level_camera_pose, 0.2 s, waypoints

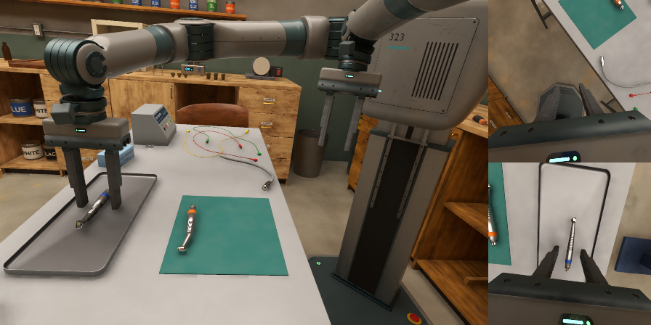R -266 302 472, 0 100 0, -100 0 -2, 55. L 229 198 617, -11 97 -23, -90 0 43, 48. Camera 319, 3 39 92, 100 -7 0
R433576368500600500400500498055 L557549404489597477410500543048

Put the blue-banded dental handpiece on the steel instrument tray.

R433561368500600500400500499055 L557549404489597478410500543048
